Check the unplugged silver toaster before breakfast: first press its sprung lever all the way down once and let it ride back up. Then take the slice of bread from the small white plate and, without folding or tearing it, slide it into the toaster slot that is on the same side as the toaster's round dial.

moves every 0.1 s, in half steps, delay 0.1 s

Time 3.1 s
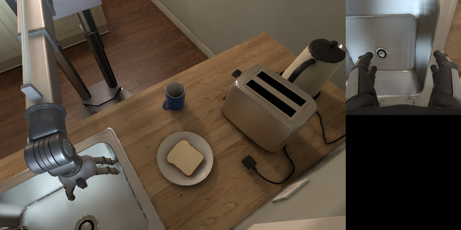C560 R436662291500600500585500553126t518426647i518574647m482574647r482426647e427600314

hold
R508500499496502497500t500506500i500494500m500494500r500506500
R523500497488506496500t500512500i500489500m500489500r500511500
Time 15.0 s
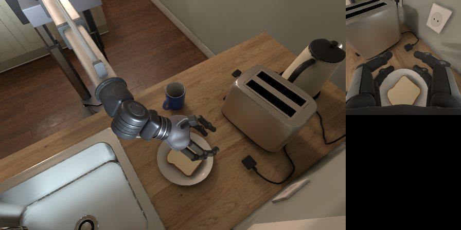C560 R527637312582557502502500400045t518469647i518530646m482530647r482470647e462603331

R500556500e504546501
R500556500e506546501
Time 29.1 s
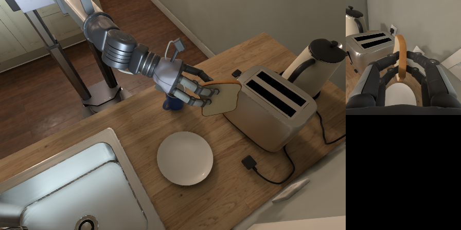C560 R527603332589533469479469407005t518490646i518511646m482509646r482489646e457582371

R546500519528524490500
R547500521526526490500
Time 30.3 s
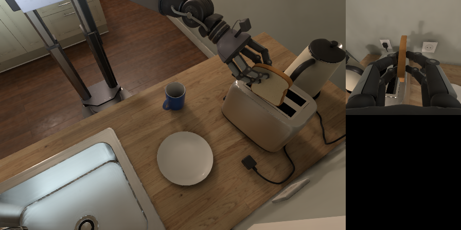C560 R565604348568535436430506429005t518490646i518511646m482509646r482489646e504582402

R540500516497510506500
R529500510497508504500
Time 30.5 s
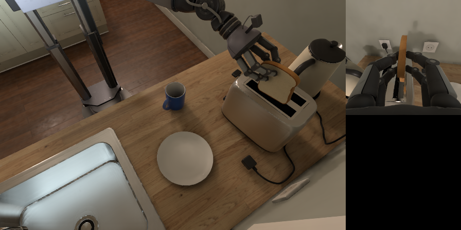C560 R570604350564535432426503432005t518490646i518511646m482509646r482489646e510582405

R519500509498506502500
hold
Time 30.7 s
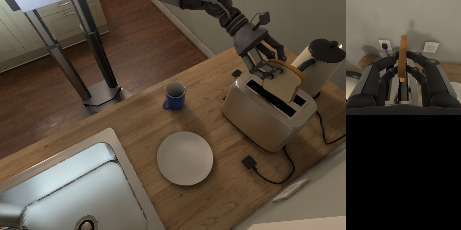C560 R573604351562536430425502434005t518490646i518511646m482509646r482489646e514582407

hold
hold
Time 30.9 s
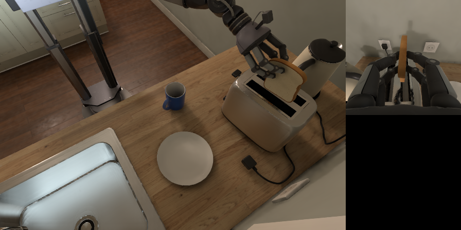C560 R573604351561536429424501435005t518490646i518511646m482509646r482489646e514582407

hold
hold
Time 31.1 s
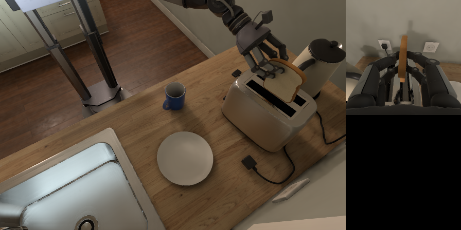C560 R573604351561536429424501435005t518490646i518511646m482509646r482489646e514582407

hold
hold
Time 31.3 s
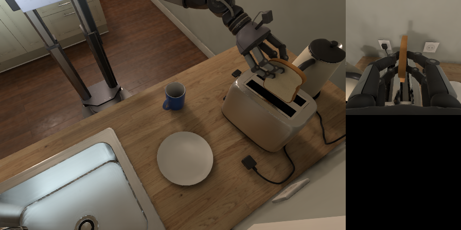C560 R573604351561536429424501435005t518490646i518511646m482509646r482489646e514582407

hold
hold
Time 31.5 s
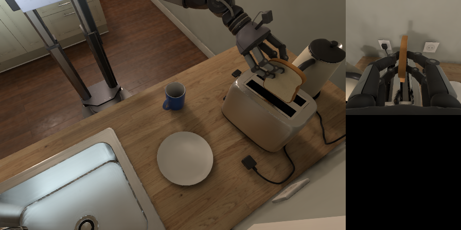C560 R573604351561536429424501435005t518490646i518511646m482509646r482489646e514582407

R500506498502496502500
R501512496503492505500
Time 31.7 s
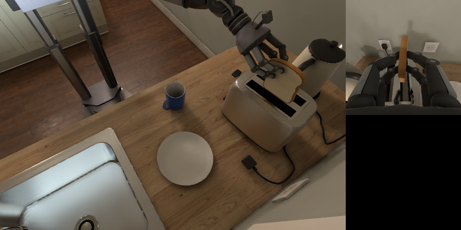C560 R573604351562537430425501434005t518490646i518511646m482509646r482489646e514582406

R499520496507490507500
R499526496508488511500
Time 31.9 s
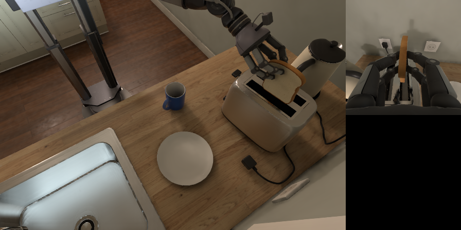C560 R573606351563539432427501432005t518490646i518511646m482509646r482489646e513582404

R501532496510490514500
R503536496514496514500
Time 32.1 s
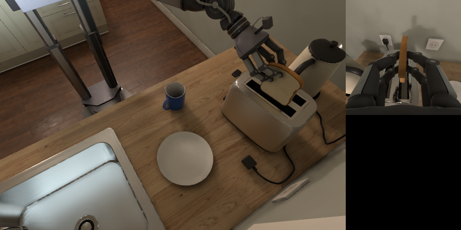C560 R573609350564544437430500429005t518490646i518511646m482509646r482489646e513582402

R505538497516500515500
R505538497514502514500
